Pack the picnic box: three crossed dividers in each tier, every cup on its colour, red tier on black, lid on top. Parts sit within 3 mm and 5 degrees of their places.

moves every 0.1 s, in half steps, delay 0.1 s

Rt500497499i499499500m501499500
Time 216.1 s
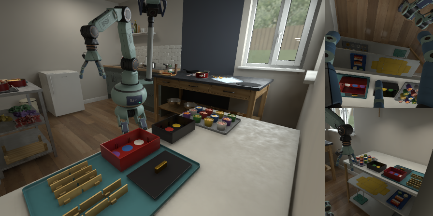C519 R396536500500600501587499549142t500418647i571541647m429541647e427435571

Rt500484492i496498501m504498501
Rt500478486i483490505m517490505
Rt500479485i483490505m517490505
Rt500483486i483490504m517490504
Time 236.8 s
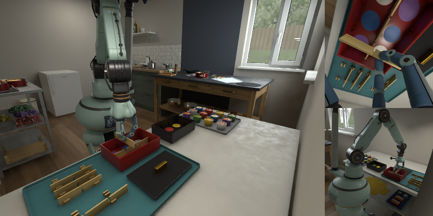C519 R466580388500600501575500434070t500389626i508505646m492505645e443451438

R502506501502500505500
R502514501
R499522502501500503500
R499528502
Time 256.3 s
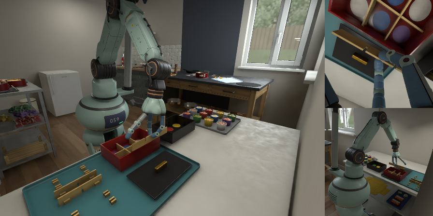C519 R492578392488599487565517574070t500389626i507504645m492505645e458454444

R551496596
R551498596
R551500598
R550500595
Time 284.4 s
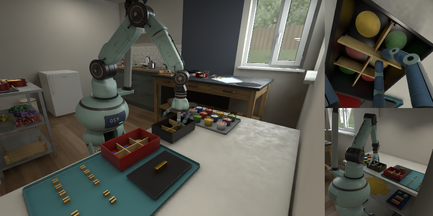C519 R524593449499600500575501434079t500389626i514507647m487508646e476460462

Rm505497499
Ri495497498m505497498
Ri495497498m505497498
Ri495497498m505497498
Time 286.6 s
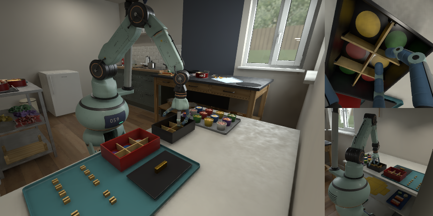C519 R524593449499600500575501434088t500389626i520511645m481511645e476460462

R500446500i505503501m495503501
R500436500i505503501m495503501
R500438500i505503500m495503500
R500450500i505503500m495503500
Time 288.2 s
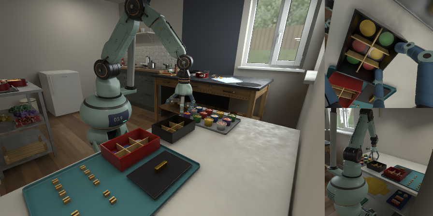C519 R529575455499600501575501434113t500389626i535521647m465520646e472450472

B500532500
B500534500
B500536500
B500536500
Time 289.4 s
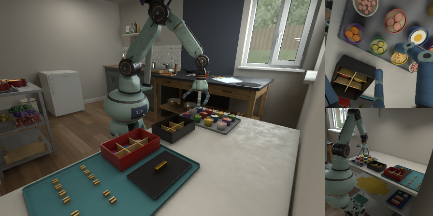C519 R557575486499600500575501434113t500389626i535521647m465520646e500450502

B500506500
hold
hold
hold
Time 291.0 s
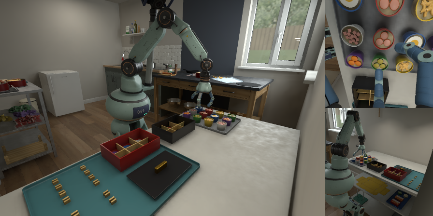C519 R565581495498600503539503408113t500389626i536521647m465520646e508455506

R515516516503534499500
R512520512503530499500
R507522508502522501500
R503520504500514500500
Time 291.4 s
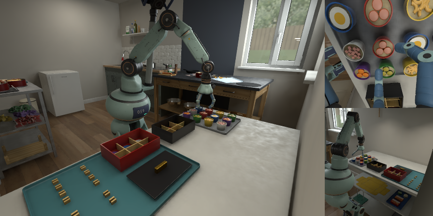C519 R568584499499600505514505401113t500389626i536521647m465520646e511458506

R501512503
hold
hold
hold
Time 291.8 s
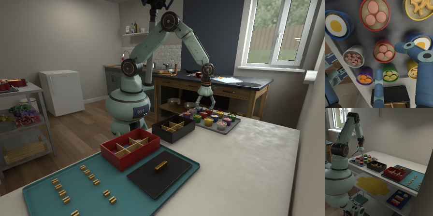C519 R568587500499600505508505400113t500389626i536521647m465520646e513459506

R499514497502500501500
R499526497
R500530500
R500524500
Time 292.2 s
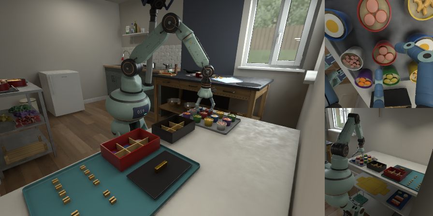C519 R568591499499600506508506400113t500389626i536521647m465520646e514461506

R500516500
hold
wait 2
Ri494497500m505497500
hold
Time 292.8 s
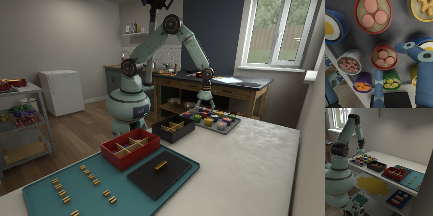C519 R568593499499600506508506400113t500389626i536521647m465520646e516463505

Ri495497500m505497500
Ri494497500m506497500
Ri493497499m506498500
Ri492497499m507499500
Ri491497498m509499499
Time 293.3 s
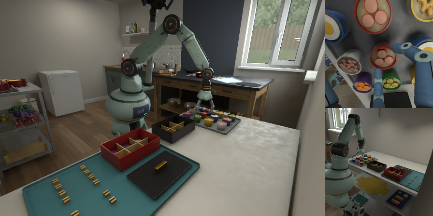C519 R568593499499600506508506400107t500389626i532517647m468517647e516463505

Ri490498498m510500498
Ri490500498m511500498
hold
hold
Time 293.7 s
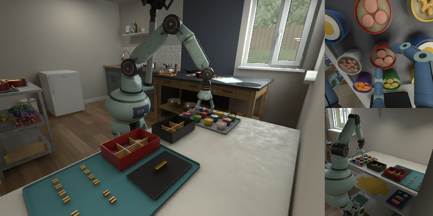C519 R568593499499600506508506400106t500389626i531517647m469518647e516463505

R500480500
R496458498
R485444490
R470438479
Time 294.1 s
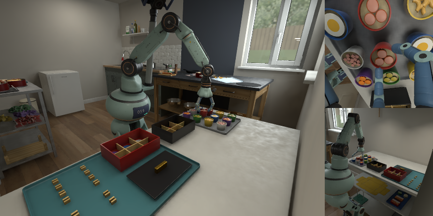C519 R568587499499600506508506400106t500389626i531517647m469518648e513460506

R448446461502500501500
R429460446
R419472439502502501500
R417478438
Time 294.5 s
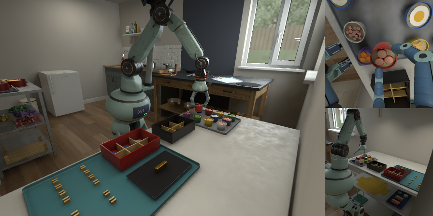C519 R555577489499600507508507401106t500389626i531517647m469518648e502451504

R415484437502500501500
R417488438
R415492437501500503500
R417494438501500503500
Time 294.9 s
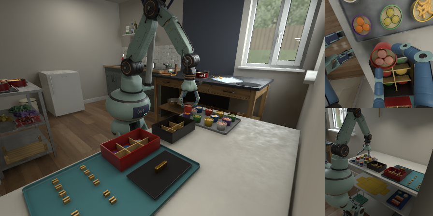C519 R537573475500600508507508401106t500389626i531517647m469518648e490445500

R417498438
R414502439501500503500
R423506443
R435510451
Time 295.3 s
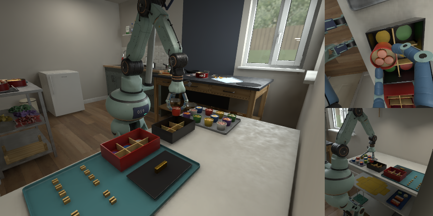C519 R518573462499599510507510401106t500389626i531517647m469518648e482443495

R453516464
R471520477
R487514489
hold
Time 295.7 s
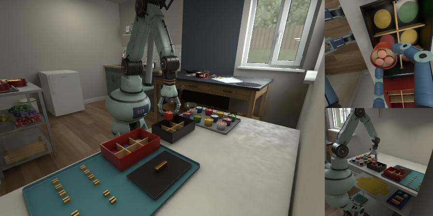C519 R509577455499599510507510401106t500389626i531517647m469518648e480444490

R500500500
hold
hold
R506508496501498503500
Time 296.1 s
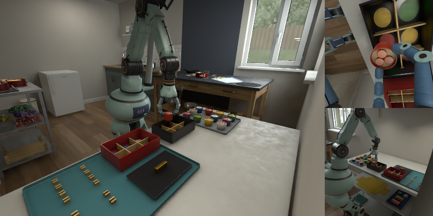C519 R509577455498600510507510401106t500389626i531517647m469518648e480444490

R512516494500498504500
R510526494500500504500
R506530496
R503534499
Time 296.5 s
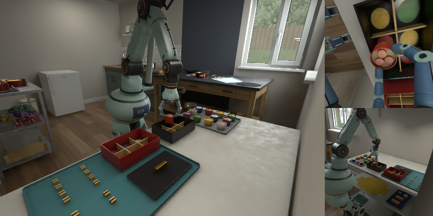C519 R511581454495599510507510401106t500389626i531517647m469518648e483447487

R500534500
R500530500
R499526502
R500522500
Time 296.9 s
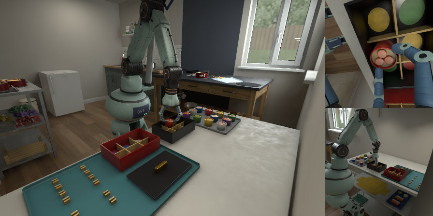C519 R511588453495599510507510401106t500389626i531517647m469518648e487451483

R500516500
R500508500
hold
hold
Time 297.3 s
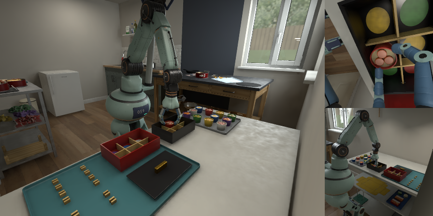C519 R511591454496599510507510401106t500389626i531517647m469518648e488453481

Ri506503500m494503500
hold
Ri506504500m494504500
Rm497502500
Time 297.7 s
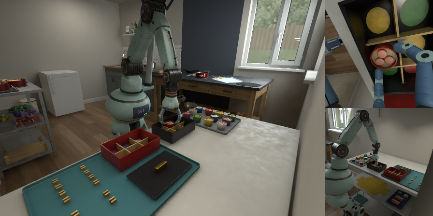C519 R511591454496599510507510401112t500389626i535519647m464521648e488453481

Ri501501500m500500499
R500502500i499500500
hold
R500500500m501499500
Ri498500499
Ri498500499
Ri499500500
Ri501500500
R500496500
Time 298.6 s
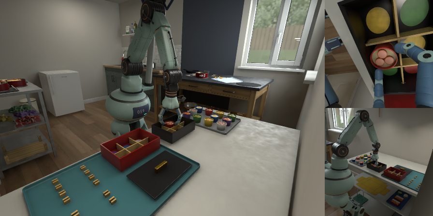C519 R511592454496599510507510401112t500389626i535521646m464521647e488453481

R500480500
R504462502500502500500
R522458515500518500500
R547462527498536499500
